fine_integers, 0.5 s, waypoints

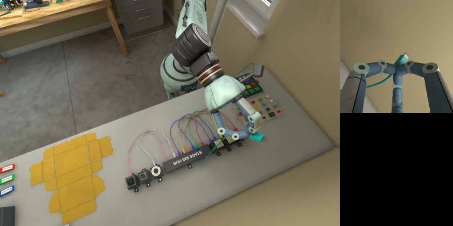R 656 -172 646, 91 20 -35, 35 -81 46, 0, tips 0 -9 133, 6 3 131, -6 7 134. Base. Camera 705 -377 1019, -42 13 -90, 38 92 -4
65565,-17183,64605,22901,8733,16795,11,0,-864,13314,564,288,13058,-639,660,13437,0,0,0

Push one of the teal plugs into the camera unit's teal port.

65562,-17183,64608,22903,8734,16793,60,0,441,12311,-747,-403,11945,1037,-632,11805,1,-1,-1
